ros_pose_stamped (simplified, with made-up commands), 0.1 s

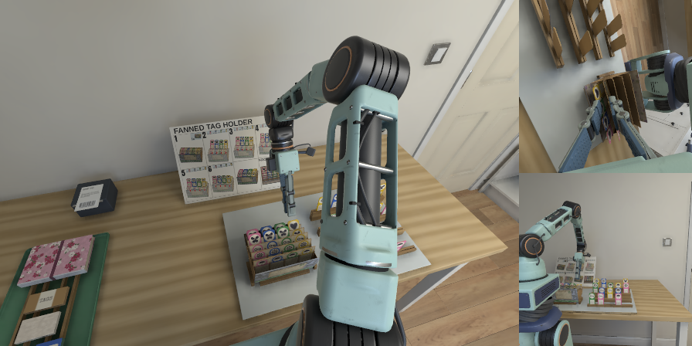R 422 -95 166, -54 0 -84, -84 0 54, 20. Base. Head -15 45. Camera -1 114 782, 68 -18 -71, -26 -97 0
pose: {position: {x: 0.4217, y: -0.0952, z: 0.1660}, orientation: {x: 0.677, y: -0.681, z: -0.198, w: 0.197}}
gripper: {position: 0.0200}
base: {forward: 0.0000, left: 0.0000, turn_left: 0.000}
head: {pan: -0.262, tilt: 0.787}

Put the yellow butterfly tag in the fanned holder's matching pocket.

pose: {position: {x: 0.4293, y: -0.1480, z: 0.1719}, orientation: {x: 0.684, y: -0.688, z: -0.170, w: 0.171}}
base: {forward: -0.0001, left: -0.0001, turn_left: 0.000}
head: {pan: -0.261, tilt: 0.786}
